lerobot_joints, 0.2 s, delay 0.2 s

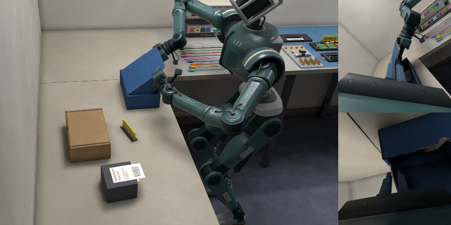R joints 102 52 -117 133 -153 70 99, 490 -177 115, 81 3 -59, -2 100 2, 16. L joints 66 50 -78 103 -13 35 34, 457 21 189, 5 -100 0, -62 -3 -78, 2. Torso joints 339. Base. Camera 792 1583 1105, -20 -79 -58, -98 19 8
{"right_j1.pos": 102.2, "right_j2.pos": 51.7, "right_j3.pos": -116.7, "right_j4.pos": 132.7, "right_j5.pos": -153.5, "right_j6.pos": 70.2, "right_j7.pos": 99.3, "right_grip.pos": 14, "left_j1.pos": 65.9, "left_j2.pos": 49.7, "left_j3.pos": -77.9, "left_j4.pos": 102.9, "left_j5.pos": -12.6, "left_j6.pos": 35.5, "left_j7.pos": 33.8, "left_grip.pos": 2, "t1.pos": 339.2, "forward.pos": 0.0, "left.pos": 0.0, "turn_left.pos": 0.0}

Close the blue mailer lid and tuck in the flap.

{"right_j1.pos": 112.2, "right_j2.pos": 61.0, "right_j3.pos": -119.1, "right_j4.pos": 138.2, "right_j5.pos": -140.0, "right_j6.pos": 67.6, "right_j7.pos": 79.1, "right_grip.pos": 14, "left_j1.pos": 65.8, "left_j2.pos": 49.7, "left_j3.pos": -77.9, "left_j4.pos": 102.9, "left_j5.pos": -12.6, "left_j6.pos": 35.5, "left_j7.pos": 33.8, "left_grip.pos": 0, "t1.pos": 340.0, "forward.pos": 0.0, "left.pos": 0.0, "turn_left.pos": 0.0}
